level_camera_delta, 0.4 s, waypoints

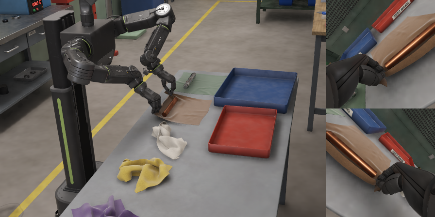R -85 899 1892, 3 100 -1, 95 -3 -31, 0, tips 17 45 100, 20 51 107, 6 43 104, -11 38 102, -23 40 92. L -16 899 2090, 3 100 -1, -95 3 31, 0, tips 17 -44 100, 20 -51 107, 5 -38 102, -10 -40 102, -24 -41 92. Base. Camera 1757, -2 43 90, 100 5 0

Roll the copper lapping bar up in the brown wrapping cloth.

R514497495503500509500t501526481i496470485m497491494r500500500l500500500 L511497497502500508500t501474481i496529486m499504497r500499500l500500500 B500500500
